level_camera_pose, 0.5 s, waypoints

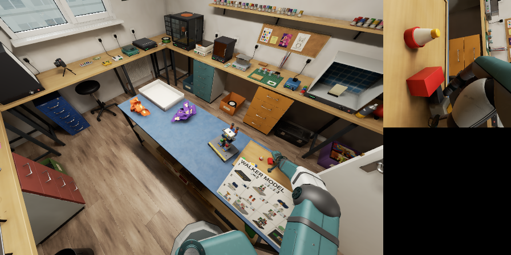R 608 858 374, 52 85 -2, 2 1 100, 23, tips 15 20 124, 15 73 126, 6 43 74. Base. Head 77 52. Camera 1688, 0 79 62, 100 0 0
R652715344552585498502501600023t500500500i500500500m500500500 B500500500 E500500

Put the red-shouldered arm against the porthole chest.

R652714344519596478525518595023
